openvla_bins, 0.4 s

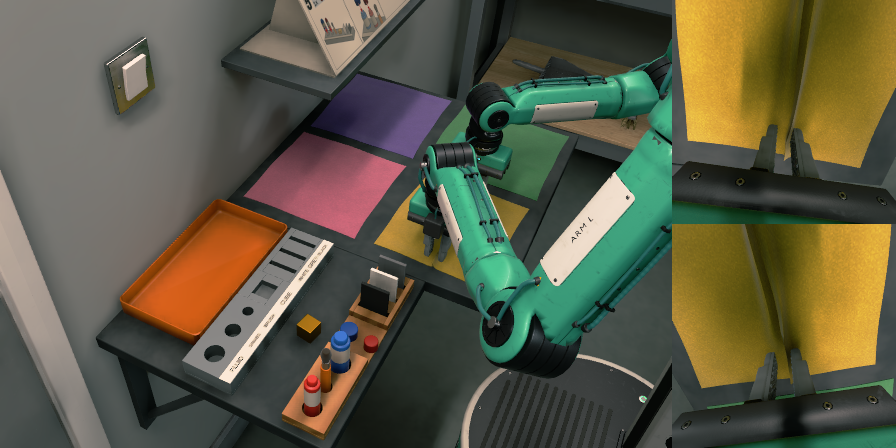R 277 -64 1432, -2 72 70, -87 -35 34, 17. L 185 51 1310, -2 71 70, 87 36 -35, 17. Base. Camera 947, 2 -72 -69

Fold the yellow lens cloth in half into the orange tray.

128 128 128 128 128 128 23 128 128 128 128 128 128 25 128 128 128
